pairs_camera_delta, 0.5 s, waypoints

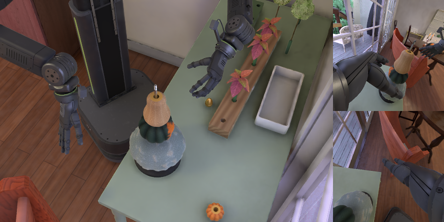R -223 52 1060, 58 43 69, -61 79 2, 41, tips 58 74 73, 29 123 78, 5 132 82, -19 125 78, -41 104 69. L 76 -96 1112, -81 39 45, -8 -82 56, 81, tips 13 11 103, 18 -86 105, 3 -90 105, -11 -90 102, -24 -88 86. Base. Camera 1179, 0 -58 -82

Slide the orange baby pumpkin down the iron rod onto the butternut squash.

R: position x=+0 y=+2 z=+0 rotation rx=+0.1 ry=+0.0 rz=+0.0 thumb thumb_x=-1 thumb_y=+0 thumb_z=+0 index index_x=+0 index_y=-1 index_z=+1 middle middle_x=+0 middle_y=+0 middle_z=+0 ring ring_x=+0 ring_y=-1 ring_z=+1 little little_x=+0 little_y=-1 little_z=+1 | L: position x=+0 y=+2 z=+0 rotation rx=+0.1 ry=+0.0 rz=+0.0 thumb thumb_x=+0 thumb_y=+0 thumb_z=+0 index index_x=+0 index_y=-3 index_z=-1 middle middle_x=+0 middle_y=+0 middle_z=+0 ring ring_x=+0 ring_y=+0 ring_z=+0 little little_x=+0 little_y=+0 little_z=+0 | base forward=+34 left=-57 turn_left=+10.2
